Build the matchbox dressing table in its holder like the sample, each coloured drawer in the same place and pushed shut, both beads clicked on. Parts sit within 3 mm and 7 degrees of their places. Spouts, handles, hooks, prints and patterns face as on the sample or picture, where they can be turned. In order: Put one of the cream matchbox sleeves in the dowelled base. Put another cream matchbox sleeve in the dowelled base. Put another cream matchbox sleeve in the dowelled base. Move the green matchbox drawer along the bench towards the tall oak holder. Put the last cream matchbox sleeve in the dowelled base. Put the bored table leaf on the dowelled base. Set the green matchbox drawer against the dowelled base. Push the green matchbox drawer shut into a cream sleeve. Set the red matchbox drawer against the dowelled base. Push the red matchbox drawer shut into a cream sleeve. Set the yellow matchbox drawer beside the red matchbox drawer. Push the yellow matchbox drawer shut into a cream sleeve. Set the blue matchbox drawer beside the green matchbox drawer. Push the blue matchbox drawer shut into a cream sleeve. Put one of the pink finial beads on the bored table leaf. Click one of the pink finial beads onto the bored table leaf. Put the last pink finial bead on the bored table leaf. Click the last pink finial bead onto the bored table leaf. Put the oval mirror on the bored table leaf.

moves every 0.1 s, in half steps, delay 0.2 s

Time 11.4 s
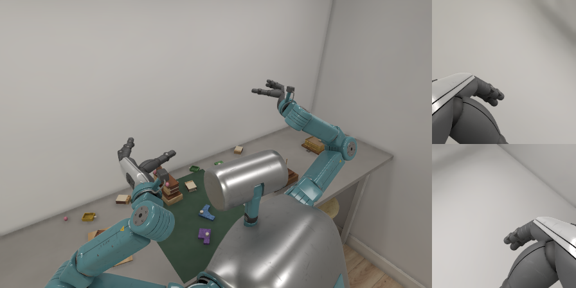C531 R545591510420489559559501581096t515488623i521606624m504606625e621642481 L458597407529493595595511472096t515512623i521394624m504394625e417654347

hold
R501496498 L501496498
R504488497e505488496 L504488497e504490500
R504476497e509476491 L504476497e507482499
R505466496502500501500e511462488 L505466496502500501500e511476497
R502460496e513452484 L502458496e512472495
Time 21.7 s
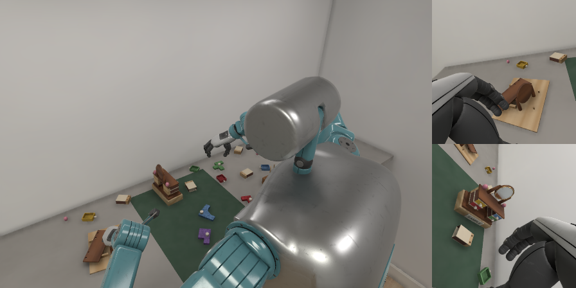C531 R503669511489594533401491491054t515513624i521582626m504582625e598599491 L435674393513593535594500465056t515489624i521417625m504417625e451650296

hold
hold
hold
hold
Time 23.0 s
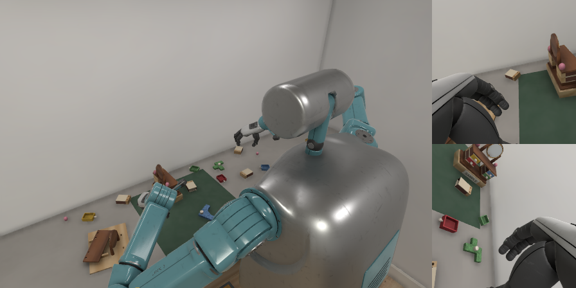C531 R542670537495594535401491509054t515513624i521582626m504582625e633601500 L454674433519593532586500449056t515489624i521417625m504417625e452650334

hold
hold
hold
hold
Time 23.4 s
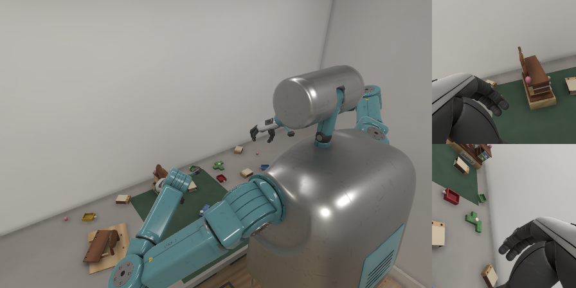C531 R556669544497594535401491515054t515512624i521582626m504582625e645601502 L462674445521593531583500444056t515489624i521417625m504417625e454650347

hold
hold
R500502500 L500502500
R500512500e490490503 L502510501e506522502
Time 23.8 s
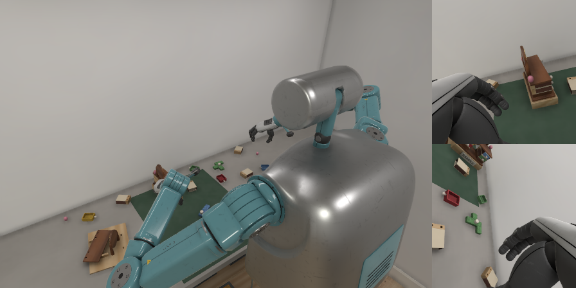C531 R555669544497594535401491515054t515512624i521582626m504582625e644601502 L462674444521593531583500444056t515489624i521417625m504417625e454650347

R500528500e484488505 L500528500e513550507
R499544502e480500508 L497546500e514570508
R499556502498500499500e481514509 L499554502e515576506
R499558502e483524510 L502556501500500500500e518576506
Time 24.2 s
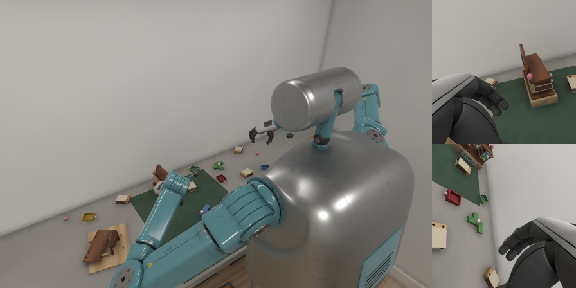C531 R555673544497594535401491514054t515512624i521582626m504582625e642600503 L462678444521593531583500444056t515489624i521417625m504417625e456659347

R500550500e489528509 L500550500e515570506
R501542498e495528506 L500544500e513568509
R500530497e498522503 L500532500e509564511
R500514500502500501500e497508500 L501516498e509552514
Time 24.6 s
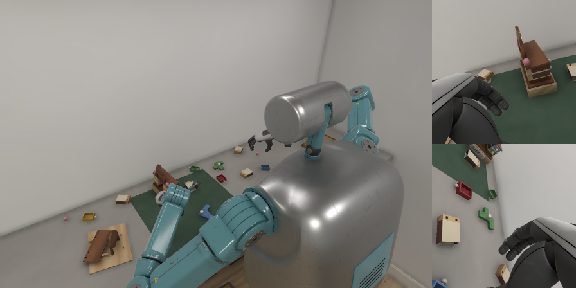C531 R555685544497594535401492515054t515512624i521582626m504582625e639606505 L461689445521593531583500444056t515489624i521417625m504417625e459674348

Le507528510
hold
hold
hold
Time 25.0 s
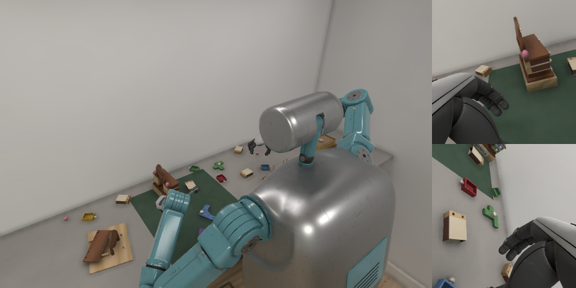C531 R555688544497594535401491515054t515512624i521582626m504582625e639607505 L461692444521593531583500444056t515489624i521417625m504417625e461681350

R500502500
R504494498
R516476494502504504500
R529456491505510506500
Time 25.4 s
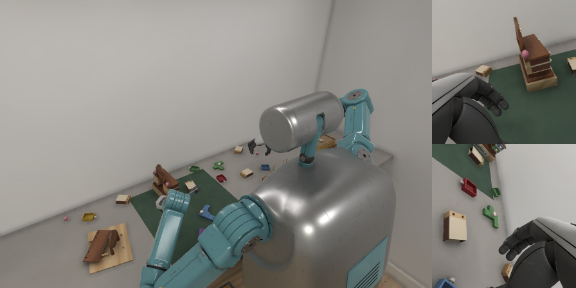C531 R555687544497594535401491515054t515512624i521582626m504582625e639607505 L461692444521593531583500444056t515489624i521417625m504417625e461681350

R544434487506514509500
R552418483507516510500
R558408481509518511500
R558406481511518513500
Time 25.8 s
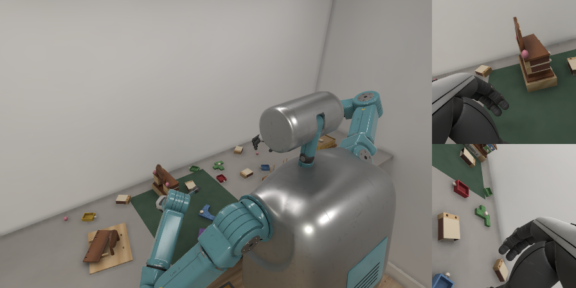C531 R562677542495592539403485521054t515512624i521582626m504582625e654608496 L462692444521593531583500444056t515489624i521417625m504417625e461681350

R557406479511518513500e568656453
R554408477510516510500e529666469
R560408479510518510500e508626476
R561406480511520508500e499574484
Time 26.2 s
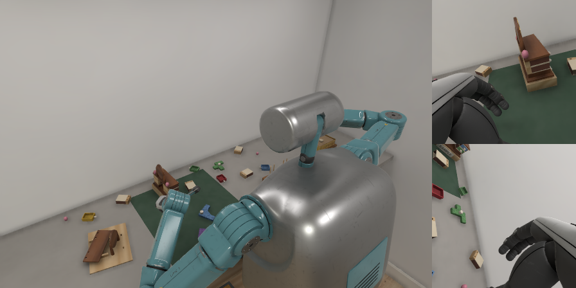C531 R572659538491589546408475530054t515512624i521582626m504582625e667627488 L462692444521593531583500444056t515489624i521417625m504417625e461681350

R564404480513520509500e498538489
R561404480513520509500e497516498
R561404480513520509500e499498502
R563402481514520508500
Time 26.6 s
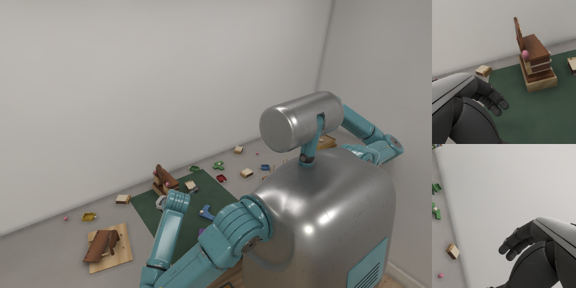C531 R584639534491584554415466539054t515512624i521582626m504582625e668646484 L461692444521593531583500444056t515489624i521417625m504417625e461681350

R566406484514518505500
R569410490512518504500
R576418501511518505500
R583428511509518504500
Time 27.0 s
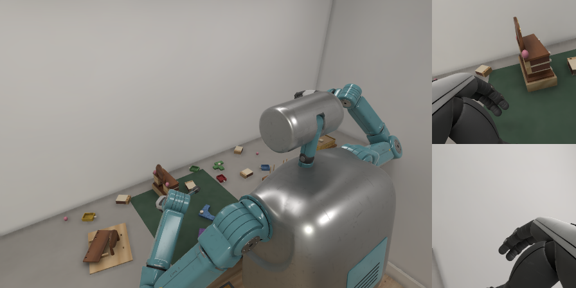C531 R597620530494578563423457546054t515512624i521582626m504582625e668645485 L462692444521593531583500444056t515489624i521417625m504417625e461681350

R591444524507516500500
R596460537504512498500e505498494
R597480550501508496500
R596498559496506495500
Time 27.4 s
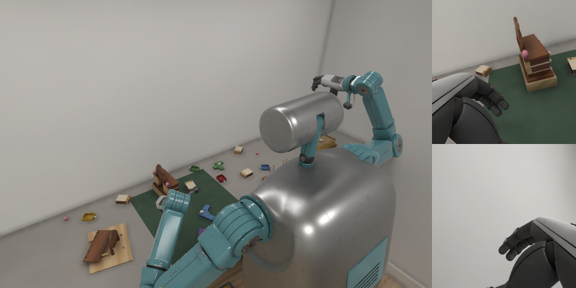C531 R615604533500573568430451552054t515512624i521582626m504582625e668642485 L462692444521593531583500444056t515489624i521417625m504417625e461681350

R594512565495506494500
R588522569492508497500
R577540571490510500500
R558558569485510504500
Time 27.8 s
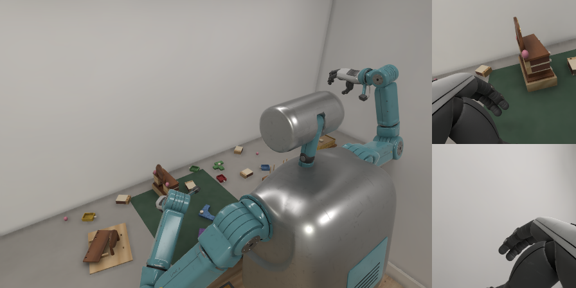C531 R635603544505574567431455556054t515512624i521582626m504582625e669643484 L461692444521593531583500444056t515489624i521417625m504417625e461680350

R522580555483512510500
R484592540483512517500
R448590524489506519500
R427582512496498519500
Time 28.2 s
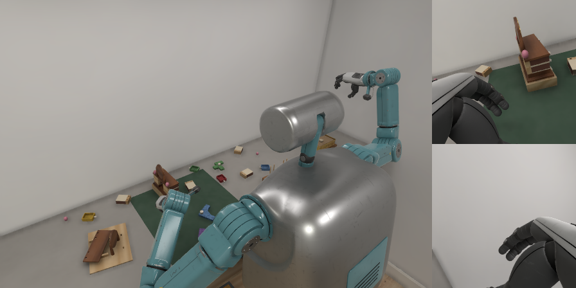C531 R647614557507581558436459565054t515512624i521582626m504582625e668647484 L462692444521593531583500444056t515489624i521417625m504417625e461680350

R413572501502492518500e481566482
R405562498506486519500
R402556496507480517500
R409546493508480516500
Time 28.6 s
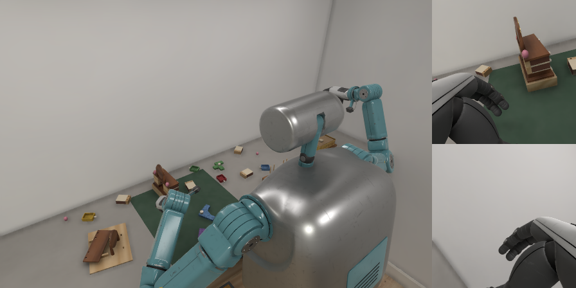C531 R630633560494583555442452566054t515512624i521582626m504582625e663664480 L462692444521593531583500444056t515489624i521417625m504417625e461681350

R443528493506488509500
hold
hold
R494502501502498501500
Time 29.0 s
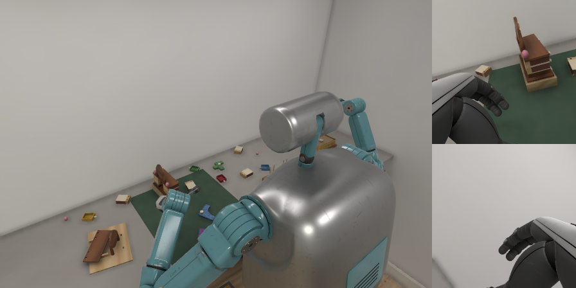C531 R615641559481580557440444558054t515512624i521582626m504582625e659671478 L461692444521593531583500444056t515489624i521417625m504417625e461681351

R460518498505490506500
R420536494508482513500
R400546492510478517500
R397546492510476517500
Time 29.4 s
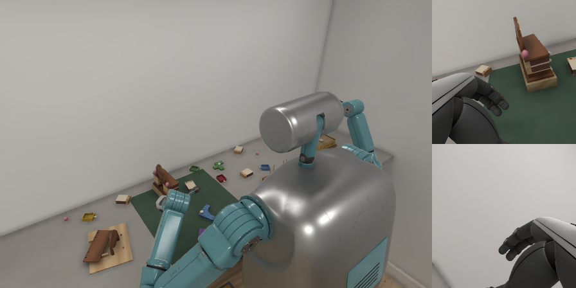C531 R609643559476578558439441553054t515512624i521582626m504582625e656675477 L462692444521593531583500444056t515489624i521417625m504417625e461681350

R398544491510476517500
R398544491508476516500
R396540484505478514500e449536493
R397534475503478510500e452528498
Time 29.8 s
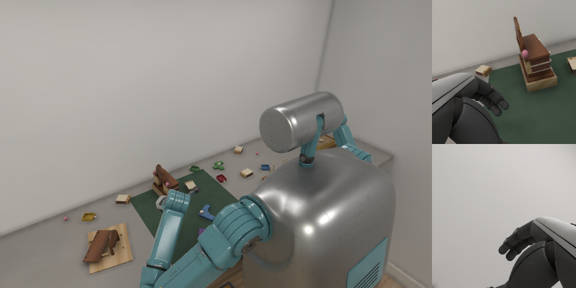C531 R590651557459571558439432541054t515512624i521582626m504582625e649682475 L462692444521593531583500444056t515489624i521417625m504417625e461681350

R403516457497480500500e464514509
R412500441493482490500e475498524
R431478428486486478500e486476544
R453464422482490470500
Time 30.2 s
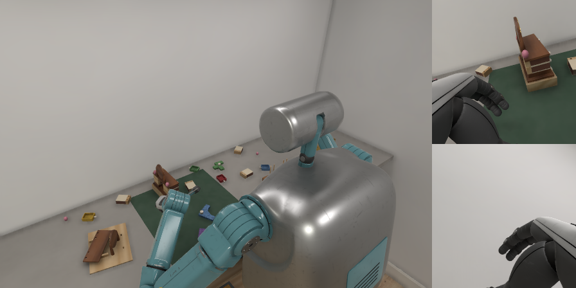C531 R568658552447567552438428530054t515512624i521582626m504582625e640688475 L461692444521593531583500444056t515489624i521417625m504417625e461681350

R473456424483496466500
R483456428484498464500
R479462430484496464500
R468472432487494463500
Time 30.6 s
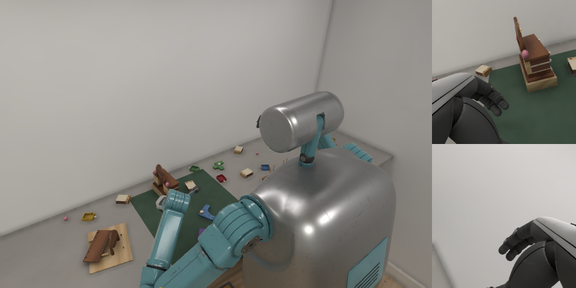C531 R557651534461583540422447533054t515512624i521582626m504582625e638676491 L462692444521593531583500444056t515489624i521417625m504417625e461681350

R450490437490488463500e429438565
R432506444493482465500e408458549
R415526454498476472500
R405544464501472478500
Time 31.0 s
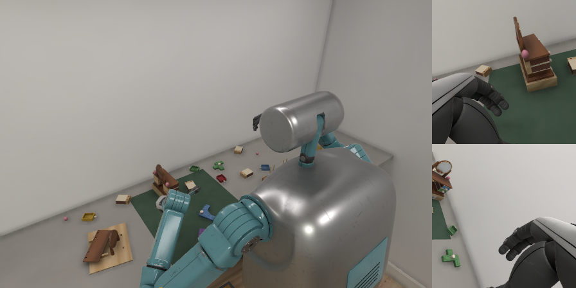C531 R550647520482594531409473531054t515512624i521582626m504582625e624662504 L462692444521593531583500444056t515489624i521417625m504417625e461681350

R403556474503470485500
R403562484507472490500
R404564490507472493500
R404566490506470495500
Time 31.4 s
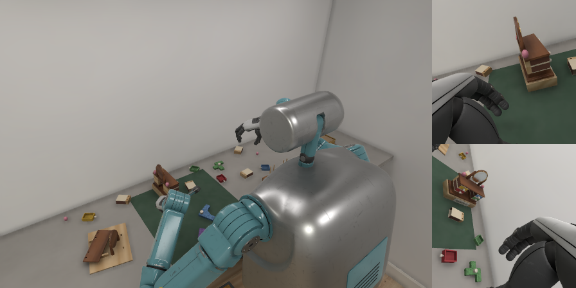C531 R531657513491595530402487513054t515512624i521582626m504582625e609663505 L462692444521593531583500444056t515489624i521417625m504417625e461681350

R404566490508470496500
R405566491508472496500
R405566491508472496500
R405566491510470497500
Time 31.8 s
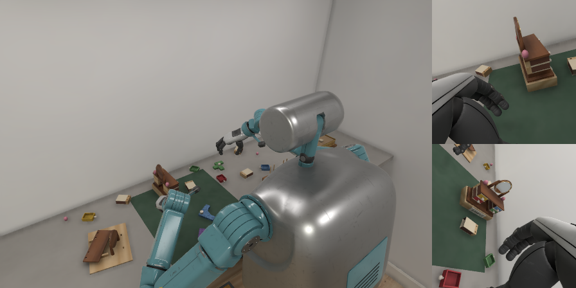C531 R511670511490594533401492492054t515512624i521582626m504582625e597666502 L462692444521593531583500444056t515489624i521417625m504417625e461681350

R405564491510470497500
R408562490508472499500
R417556492507476500500
R430550494507480500500
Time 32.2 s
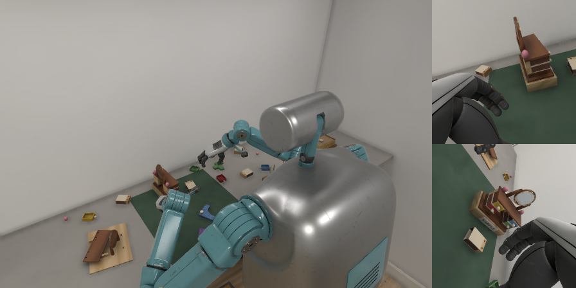C531 R494682509487593535404497474054t515512624i521582626m504582625e587667499 L462692444521593531583500444056t515489624i521417625m504417625e461681350

R445540495506484499500
R458528497504486501500
R477514498
R493506500
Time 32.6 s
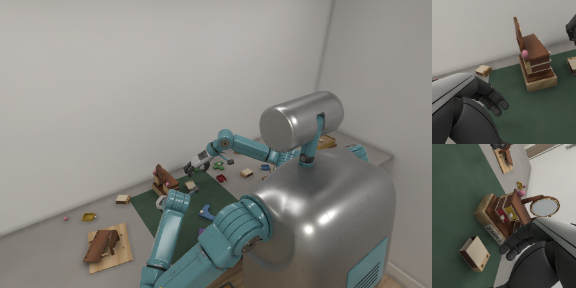C531 R479693508484591538409500459054t515512624i521582626m504582625e576666494 L461692444521593531583500444056t515489624i521417625m504417625e461681350

hold
hold
hold
R490514497
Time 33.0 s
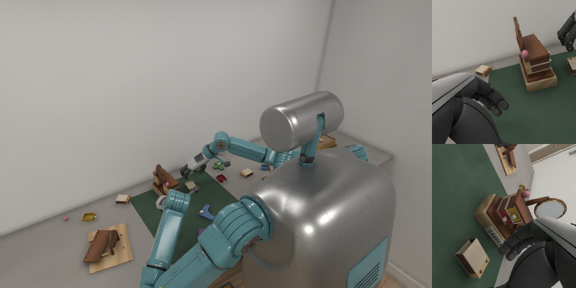C531 R476694508482591538410500456054t515512624i521582626m504582625e574665493 L462692444521593531583500444056t515489624i521417625m504417625e461681350

R481530496
R477538494
R482536497
R490532497
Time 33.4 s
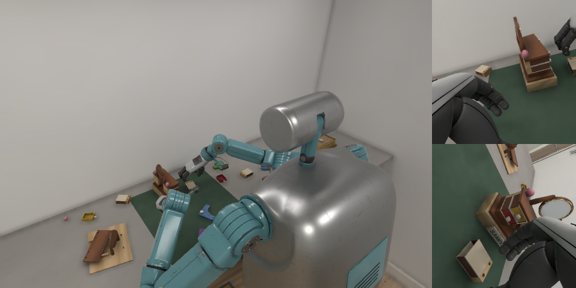C531 R473699507482591538410500456054t515512624i521582626m504582625e571666491 L461692444521593531583500444056t515489624i521417625m504417625e461681350

R496530499
R498526499
R500524500
R500514500
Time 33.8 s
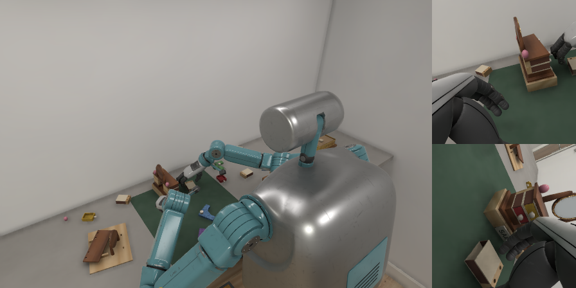C531 R471705507482591538410500456054t515512624i521582626m504582625e570667489 L461692444521593531583500444056t515489624i521417625m504417625e461681350

hold
hold
Rt500505500i500495500m500495500
hold
Rt500505500m500495500
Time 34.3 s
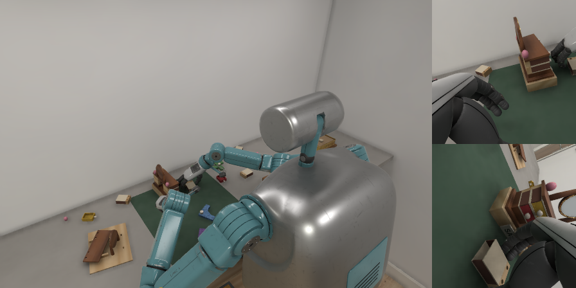C531 R471707507481591538410500456054t515512624i521581626m504582625e570668488 L462692444521593531583500444056t515489624i521417625m504417625e461681350

Rt500504500i500495500m500495500
Rt500504500i500495500m500495500
Rt500504500i500495500m500495500
Rt500504500i500494500m500495500
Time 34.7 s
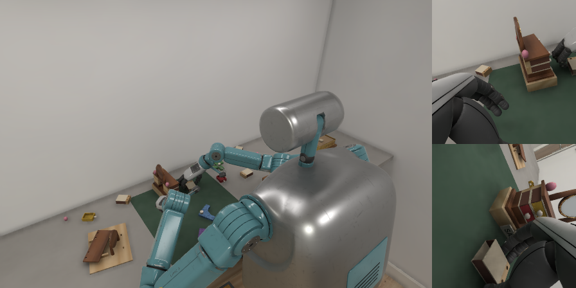C531 R471707507481591538410500456043t515518624i521576626m504575625e571668488 L462692444521593531583500444056t515489624i521417625m504417625e461681350

Rt500504500i500494500m500495500
Rt500499500i500494500m500499500
R500502500t500502499i500498499m500499499
Rt500507499i500497499m500498499
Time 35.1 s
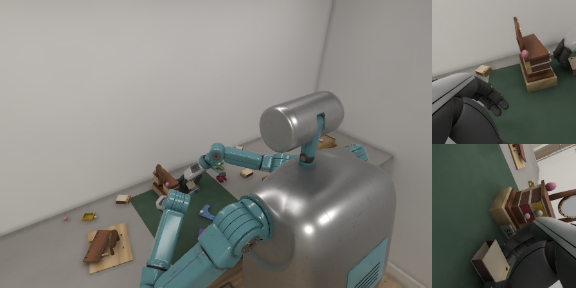C531 R471707507481591538410500456036t515520625i521571626m504571626e571668488 L462692444521593531583500444056t515489624i521417625m504417625e461681350

Rt500511498i500496499m500497499
hold
Ri500495499
Rt501508499
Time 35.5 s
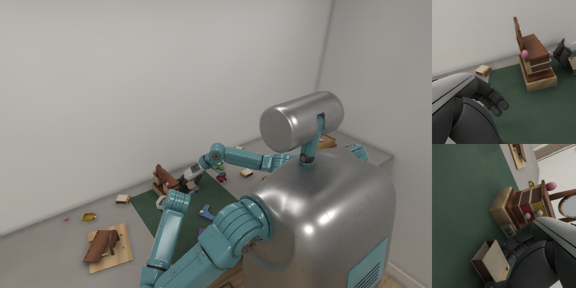C531 R471707507481591538410500456035t515521624i520571625m504571625e571668488 L462692444521593531583500444056t515489624i521417625m504417625e461681350

hold
hold
R500486500
R504470501
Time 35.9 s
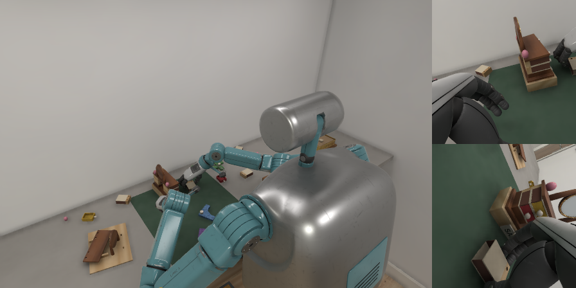C531 R471707507481591538410500456035t515521624i520571625m504571625e571668488 L462692444521593531583500444056t515489624i521417625m504417625e461681350

R523460502500498500500t500507499i500496499
R546462504t500506499
R575466505500496500500
R597470506500494500500
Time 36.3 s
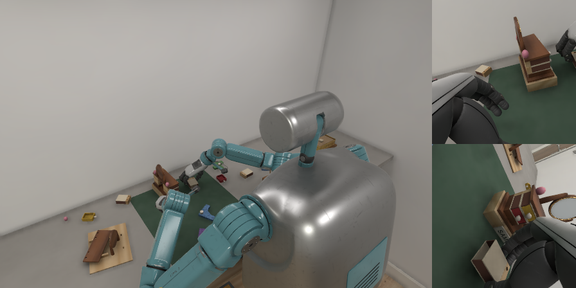C531 R474701507481591538410500456035t515521624i521571625m504571625e572668490 L461692444521593531583500444056t515489624i521417625m504417625e461681350

R610472505498494499500t500507498
R611472506498494499500t500508498i500495499
R611472506500494500500
R611472506500494500500
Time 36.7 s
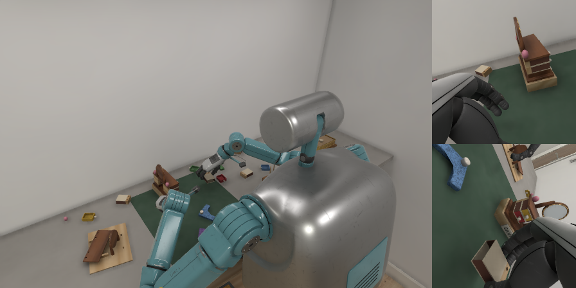C531 R494695508480591537412500452035t515521624i521571625m504571625e589671497 L462692444521593531583500444056t515489624i521417625m504417625e461681350

R611472506498494499500t501508499
R611472506498494499500
R613472508498494499500
R613472508498494499500
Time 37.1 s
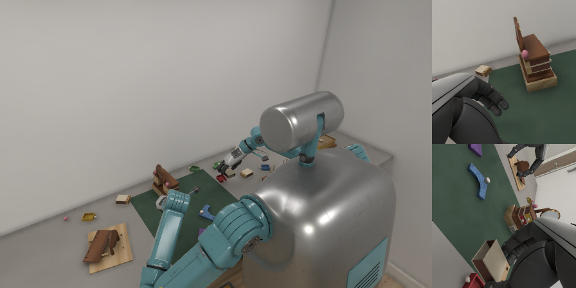C531 R517689509478590536414499449035t515521624i521571625m504571625e610671501 L462692444521593531583500444056t515489624i521417625m504417625e461681350

R613472508498494499500
R611472506498494499500
R611472506498494499500
R609472507500494500500
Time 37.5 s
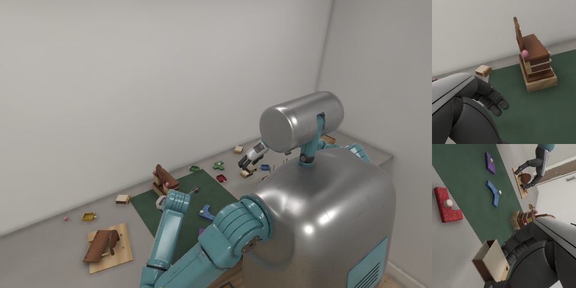C531 R543682510476591535417499445035t516521624i521571625m504571625e639663499 L462692444521593531583500444056t515489624i521417625m504417625e461681350

R600476505500494500500
R585484505
R556500504498496499500
R530514502t500506499i500497499
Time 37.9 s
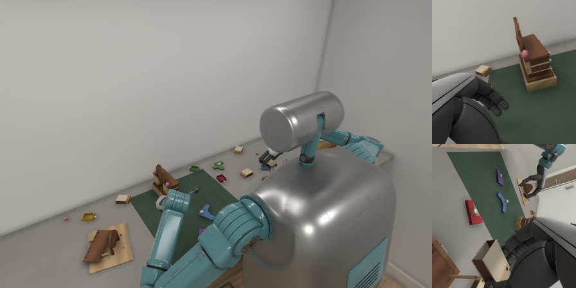C531 R562678511475591534419499442035t516521624i521571625m504571625e656651494 L462692444521593531583500444056t515489624i521417625m504417625e461681350

R512514504
hold
Ri500496500
hold
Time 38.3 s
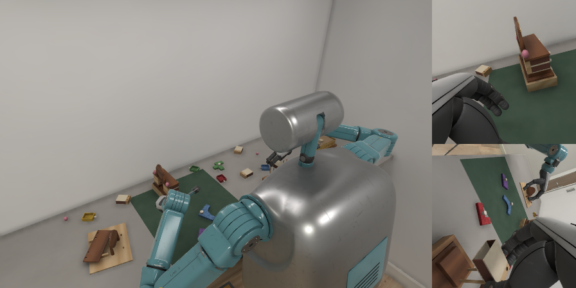C531 R568680512475591533420499441035t516521624i521571625m504571625e665641490 L461692444521593531583500444056t515489624i521417625m504417625e461681350

hold
R500504500504500501500
R500508500506498502500
R501510498506498502500
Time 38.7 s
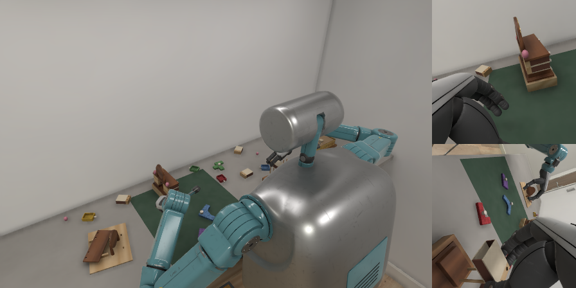C531 R568680512475591534420499441035t516521624i521571626m504571625e665641490 L462692444521593531583500444056t515489624i521417625m504417625e461681350

R500510500
R500508500
R500508500
R500508500
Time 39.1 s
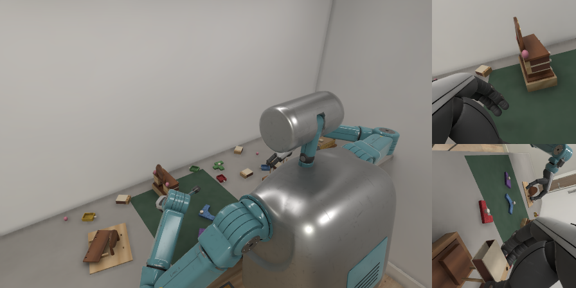C531 R568682512473589536420501440035t516521624i521571626m504571625e666639489 L462692444521593531583500444056t515489624i521417625m504417625e461681350

R500508500
hold
hold
hold
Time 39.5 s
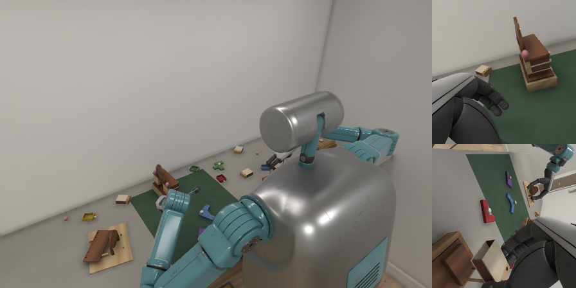C531 R568683512473589536420501440035t516521624i521571626m504571625e666640489 L462692444521593531583500444056t515489624i521417625m504417625e461681350

R500514500498500499500
R500528500
R500534500497500498500
R500534503496500499500
R500534503
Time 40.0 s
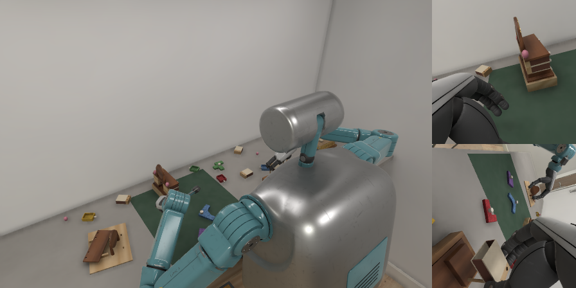C531 R568686512474590536420501440035t516521624i521571626m504571625e665641489 L461692444521593531583500444056t515489624i521417625m504417625e461681350

R500532500498500499500
R500526500498500499500
R500520500
hold
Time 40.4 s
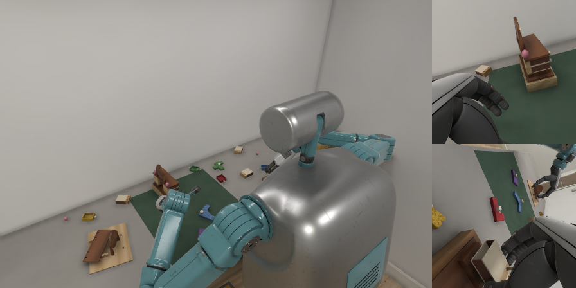C531 R568693512474591534420500440035t516521624i521571626m504571625e664646488 L461692444521593531583500444056t515489624i521417625m504417625e461681350

hold
hold
Rt500504499i500497499m500498499
Rt500501500i500499500m500499500
Rt500499500i500501500m500501500
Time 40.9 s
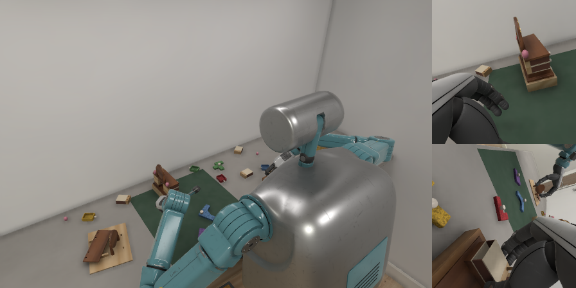C531 R568695512475591533420499440035t515521624i521571626m504571625e664647488 L461692444521593531583500444056t515489624i521417625m504417625e461681350

Rt500499500i500502500m500502500
Rt500498500i500502500m500502500
Rt500498500i500503500m500503500
Rt500495500i500507500m500506500
Rt500496500i500506500m500506500
hold
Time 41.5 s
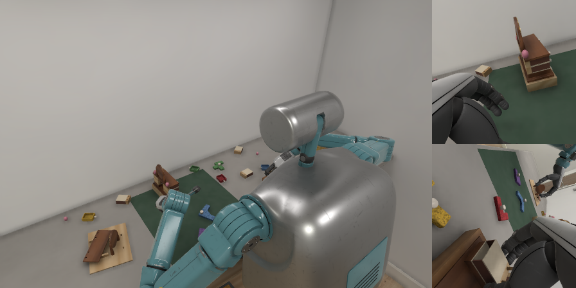C531 R568695512475591533420500440041t515518624i521574626m504574625e664647488 L462692444521593531583500444056t515489624i521417625m504417625e461681350

hold
hold
hold
R500480500 L488488496500498500500
R500458500 L474476491500496500500
